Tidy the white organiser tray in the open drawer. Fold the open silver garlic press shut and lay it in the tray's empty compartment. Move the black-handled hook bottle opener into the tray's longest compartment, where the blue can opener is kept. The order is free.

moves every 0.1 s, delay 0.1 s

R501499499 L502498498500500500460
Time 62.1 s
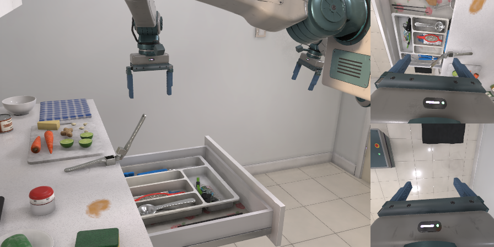C520 R633597656475596509462481591110e673583573 L475575527500600500406500466110e478481444

L501498498500501501460
L500499499501503502460
L498499499502506505500
L497500499504510507460
L494500498504513510460
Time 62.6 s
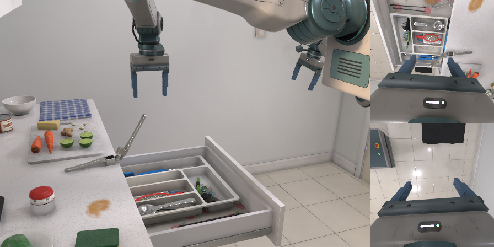C520 R633597656475596509462482591110e673583573 L475576527498600501405498469071e478482444

L492501498504516512460
L491502498503518513468
L491502499502519514500
R502499500 L492502500501519515500e501569479
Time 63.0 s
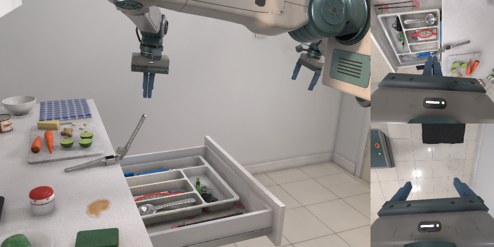C520 R633597655475596509462482591110e673583573 L472576527486599507402487486000e477494437

L492502500500518516500e501553486
L495503501499517515500e504555489
L497502501498516515500e506562495
L501504503497516515500
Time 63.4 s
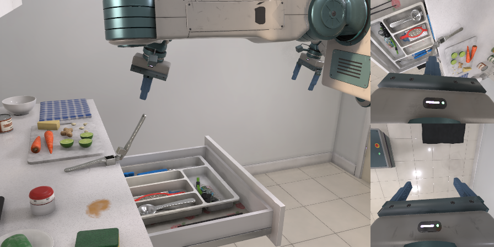C520 R633597656476596509462482591110e673583573 L469578528471595512405471507000e477512432

L503505504496516515500
L504507505495516515500
L506508506494516515500
L508509508494515515500
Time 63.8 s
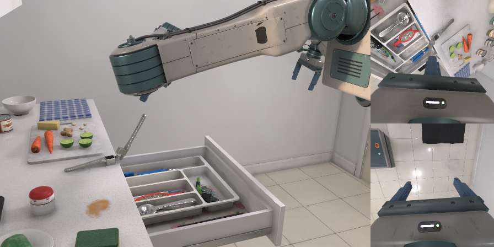C520 R634597656476596509462482591110e673583573 L469580529458590514414456526000e481537432

L511510510494514514500
L513511511494514513500
L515511512493513512500
L516512512493513511500
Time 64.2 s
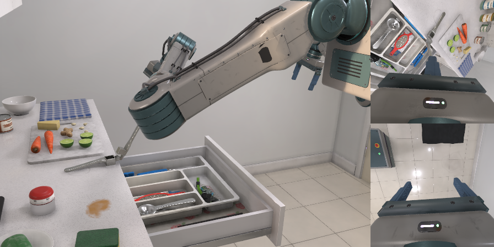C520 R634597656476597509462482591110e673583573 L472584533447583517428446544000e490561437

L517512513493512510500
L518513512492511510500
L518513512491510510500
L517513511490510510500
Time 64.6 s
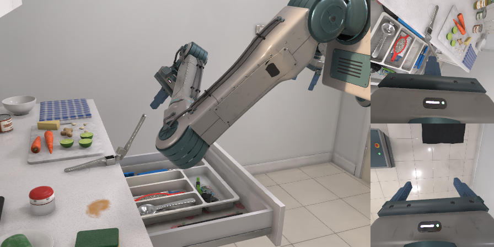C520 R634597656476597509462482591110e673583573 L477589537440578518442443558000e504582445

L516513511489509509500
L514514511487508509500
L512515511485508508500
L509516511483507508500
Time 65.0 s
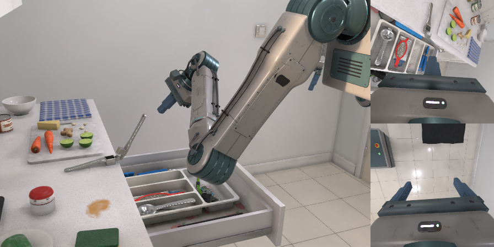C520 R634597656476596509462482591110e673583573 L482593542434574515455445571000e521597454

L506516512481507508500
L502517513479506508500
L498516514478506507500
L495515514478505506500
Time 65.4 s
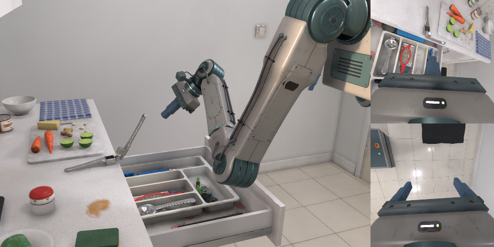C520 R634597656475596509462482591110e673583573 L484599546428570505466459585000e537606465

L492512513478505506500
L490510512478504506500
L489507511479504505500
L489504509482504505500
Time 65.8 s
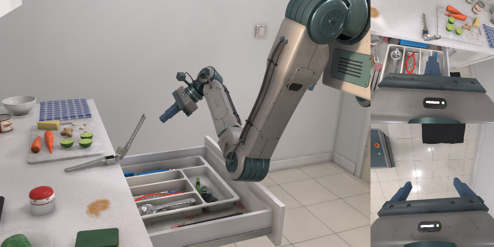C520 R634597656475596509462482591110e673583573 L481604551424564492473481594000e546607476

L491502506486503504500
L494500504490502503500
L497499502494501502500
hold
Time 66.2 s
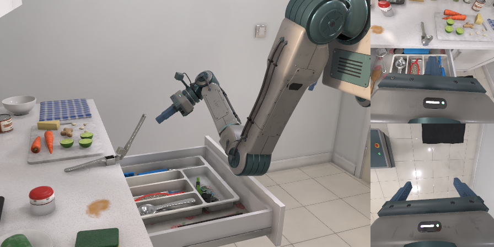C520 R634597656475596509462482591110e673583573 L478606554421558483477498597000e548607482

hold
L500499499
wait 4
L501498498
L501497498
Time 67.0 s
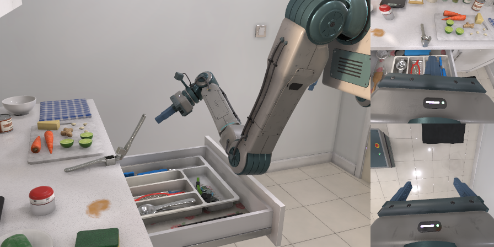C520 R634597656475596509462482591110e673583573 L477606554420557482478500597000e548607483

hold
hold
hold
L493502495
L485506490
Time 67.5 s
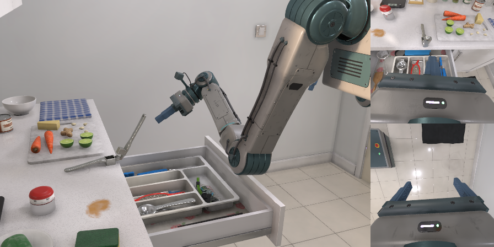C520 R634597656475596509462482591110e673583573 L477606554420557482478500597000e548607483

L475511485
L469511482
L466507481500500499500
L466499482
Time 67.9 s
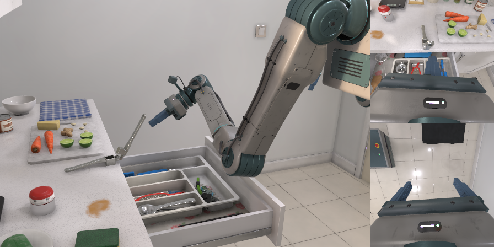C520 R634597656475596509462482591110e673583573 L472608551420557482478500597000e541606478

L468491484
L470487485500500500500
L468487484
L465490483
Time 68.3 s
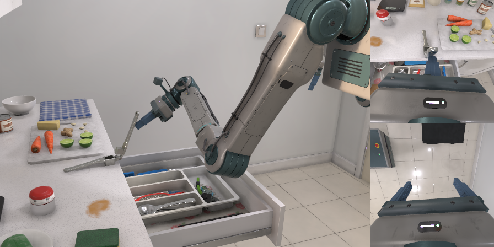C520 R634597656475596509462482591110e673583573 L459608544420558482478500597000e529601471

L459497480
L455505478500499499530
L453517476501496497500
L455526476502492493500
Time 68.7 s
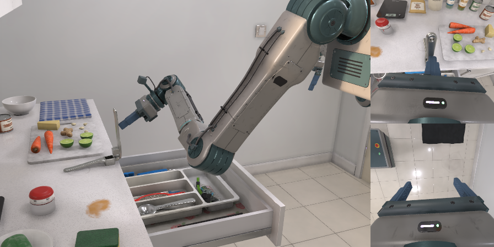C520 R634597656475596509462482591110e673583573 L446607538420558481477500597000e518595464

L460531478504488491500
L467531481504486490500
L475526485504488491500
L483519488503491492500
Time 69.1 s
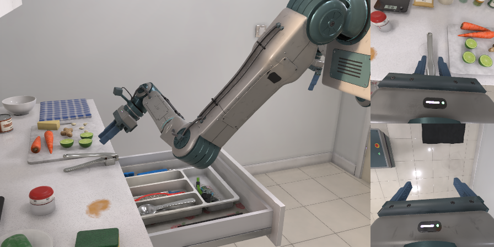C520 R633597656475596509462482591110e673583573 L431617531429565474466500594030e509589463

L490510492
L496504495501497497500
L500501498
hold
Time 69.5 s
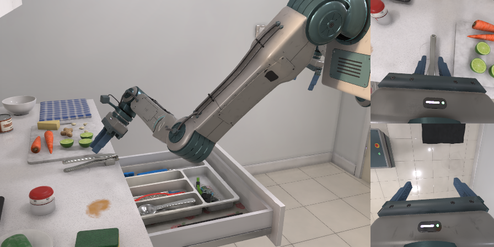C520 R633597656475596509462482591110e673583573 L426623528436571471458500591030e507586465

hold
hold
hold
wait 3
L502497499
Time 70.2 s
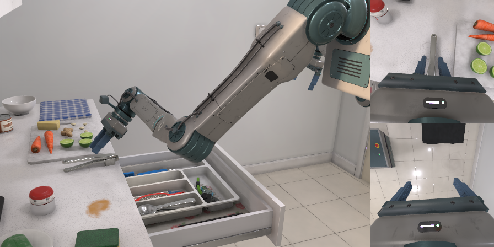C520 R634597656476596509462482591110e673583573 L426623528436571470458500591030e507586465

hold
hold
hold
L498504498
L493510496500500501500
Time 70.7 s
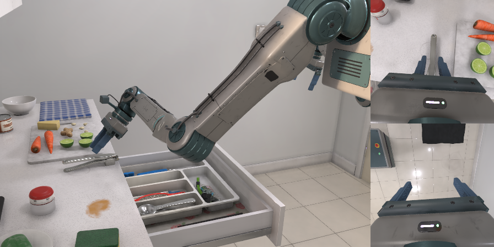C520 R634597656475596509462482591110e673583573 L426623528436571470458500591030e506586465

L488518494
L486523493
L488523494
L492519495
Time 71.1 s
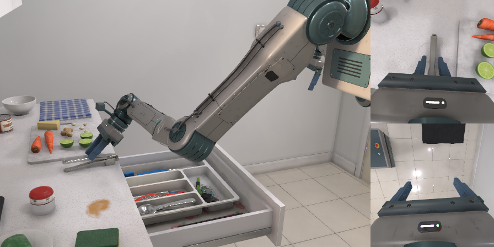C520 R634597656475596509462482591110e673583573 L422629526436571470458500591030e507587466

L496512497
hold
hold
hold
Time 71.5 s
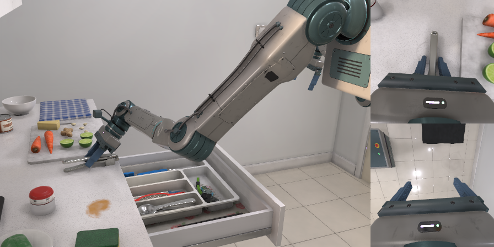C520 R633597656475596509462482591110e673583573 L420634525436571470458500591030e507587467

L501498499500500500470
hold
hold
hold
hold
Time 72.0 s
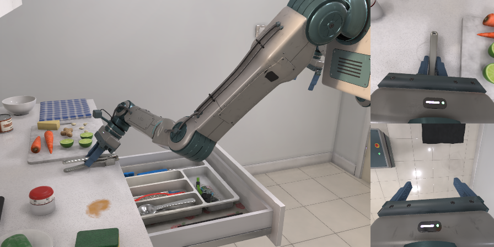C520 R634597656476596509462482591110e673583573 L420634525436571470458500591018e507587467

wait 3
L504488501
L508478503
L519467508500501500500
L531464513
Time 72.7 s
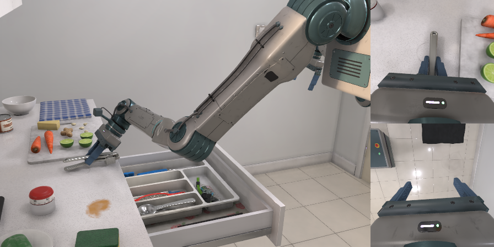C520 R633597656476597509462482591110e673583573 L421631526436571470458500591018e507587467

L545474521500502500500
L555487528500502500500
L562499532500503500500
L564504533500503500500
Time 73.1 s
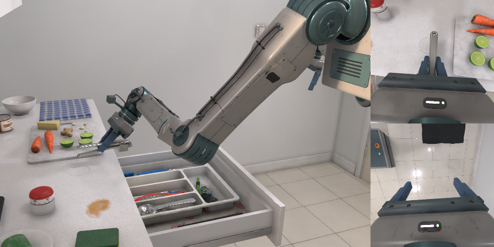C520 R634597656476596509462482591110e673583573 L433623532435571472460500592018e511590467

L564506533500503500500
L564506532500503500500
L564507532
L561512531500503500500
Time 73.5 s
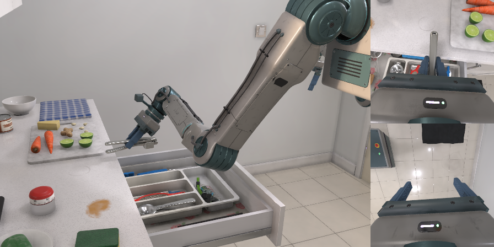C520 R633597656476597509462482591110e673583573 L454625544434571474463500593018e525599475

L549527526
L533543518500502500500
L515554508
L501557501
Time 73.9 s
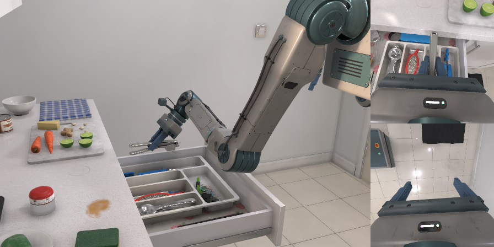C520 R634597656475596509462482591110e673583573 L471633553434571475466500594018e541605482

L494549497
L494538496
L496522497
L499510498
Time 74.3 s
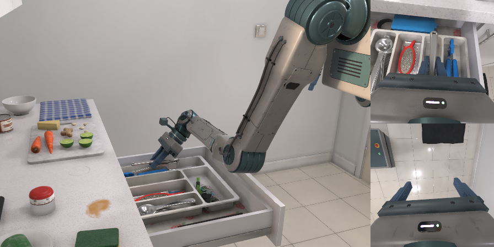C520 R634597656476596509462482591110e673583573 L470651553434571476466501594018e544605484

hold
hold
hold
hold
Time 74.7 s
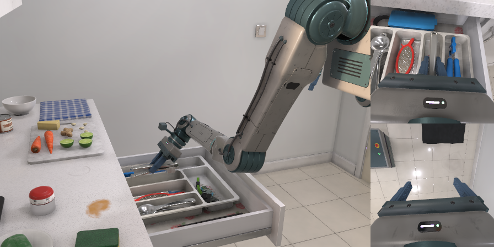C520 R634597656475596509462482591110e673583573 L470654553434571476466500594018e544605484

hold
L500498499
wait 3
L498507499
L495516498
L494526498
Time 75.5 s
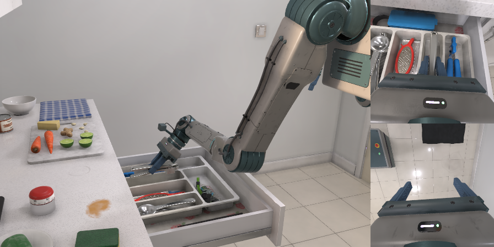C520 R634597656475596509462482591110e673583573 L469656553434571476466500594018e544605484

L496531498
L498530499
L500525499
L501515499
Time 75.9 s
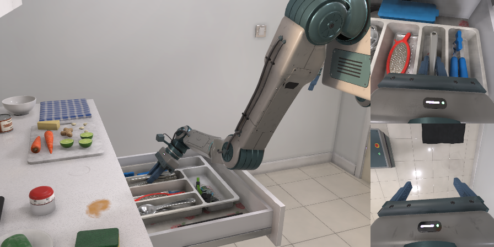C520 R634597656475596509462482591110e673583573 L468666553434571476466500594018e543605486

L501507499501501500510
L501501499501500501508
hold
L501499499500500500500
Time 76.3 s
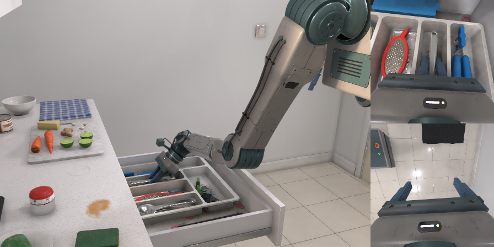C520 R634597656475596509462482591110e673583573 L468669552433571476466500594018e544604487

hold
hold
hold
hold
L500488499
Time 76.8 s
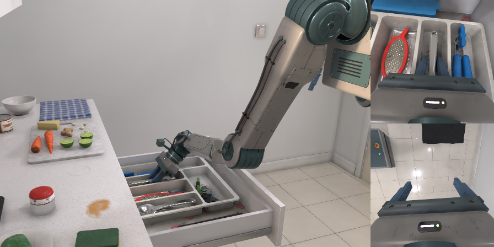C520 R634597656475596509462482591110e673583573 L468669553433571476466500594026e544604487

L501477499
L502462499500499500500
L506454498501498499518
L519459496503493496500
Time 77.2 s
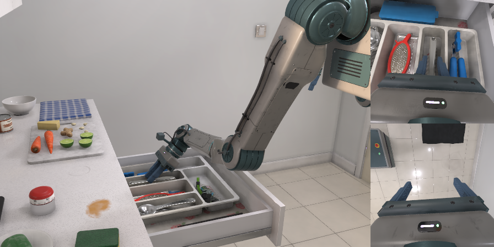C520 R634597656475596509462482591110e673583573 L468661553434571476466500594026e543605485

L534471493506487493500
L545485492507483491500
L550494492508481490500
L552498492508480490500
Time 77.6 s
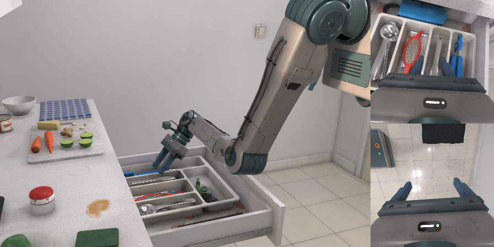C520 R634597656475596509462482591110e673583573 L479652551443577472453497588044e545606482

L552500492508480490500
L552500492508480490500
L552501492509480489500
L552500493509480489500
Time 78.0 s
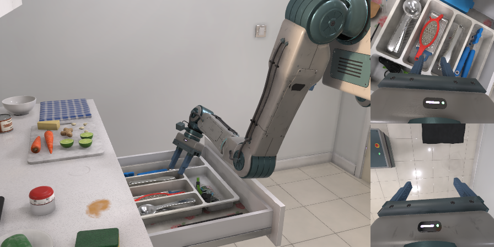C520 R634597656475596509462482591110e673583573 L496652548459586469434495575044e551608481

L552501493509480489500
L549500493508481490500
L546500494507483491500
L538500495506486492500
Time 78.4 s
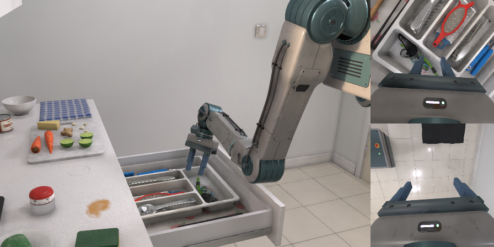C520 R634597656475596509462482591110e673583573 L513653547476593472419497558044e556610478

L528499496504490494500
L517499497503493496500
L509499498
hold
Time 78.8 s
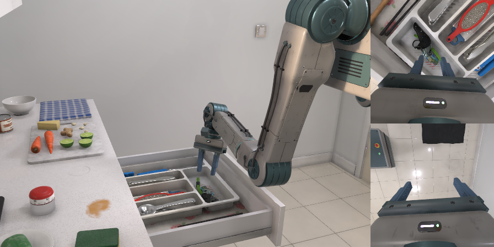C520 R634597656475596509462482591110e673583573 L522653546485595474412499548044e560611475

hold
hold
L503502496500498500500
L505504492500495500500
L505508489500489500500
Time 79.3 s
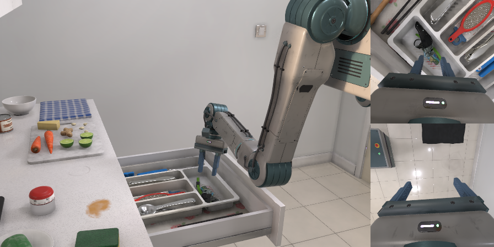C520 R634597656475596509462482591110e673583573 L522653545486596474411500546044e560611475

L503511489500485500500
L501514489500481500500
L500516489500480500500
L499521488500484500500
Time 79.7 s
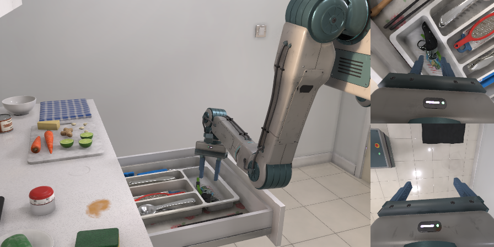C520 R634597656475596509462482591110e673583573 L524657542491596472405500530044e560611472

L499526487500490500500
L499527488
L499524489501498500500
L499516493
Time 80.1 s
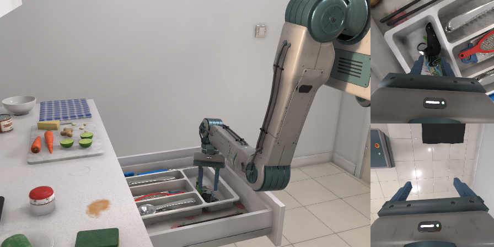C520 R634597656475596509462482591110e673583573 L523666538494595471402500519044e558611469

L501509495
L508502497500500500500
L514500496
L511499491
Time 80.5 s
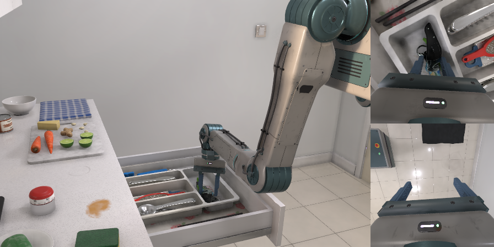C520 R634597656475596509462482591110e673583573 L524669536494596471402500518044e558611467

L503499485
L497499483
L496499487
L497499493
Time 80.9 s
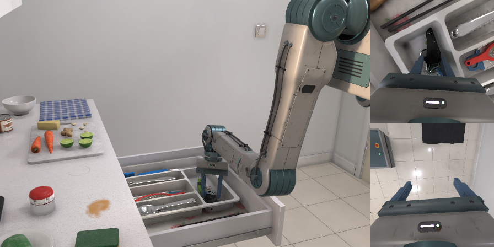C520 R634597656475596509462482591110e673583573 L525669532494596471402500518044e560612463

hold
hold
L500499499500500500460
L500499499500500500460
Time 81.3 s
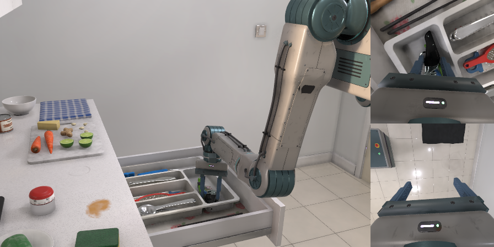C520 R634597656475596509462482591110e673583573 L525669531495596471402500518044e559612462

L500499499500500500460
L500499499500500500460
L501499499500500500490
L501499499500500500490
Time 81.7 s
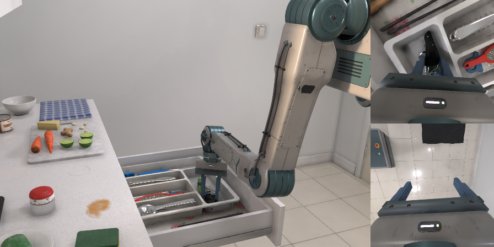C520 R634597656475596509462482591110e673583573 L525669531495596471402500518038e559612462

L501499499500500500490
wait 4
L501489501
L501478505
L497464512500503500500
L492458519500506500500
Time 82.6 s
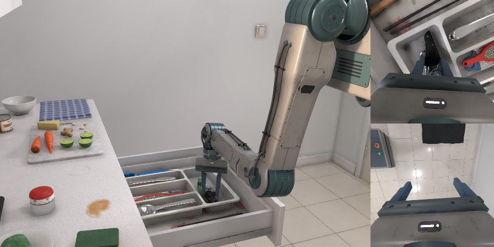C520 R634597656475596509462482591110e673583573 L525665532495596471402500518038e559612462

L481467525500513500500
L471481529500519500500
L464492530500523500500
L461497531500525500500
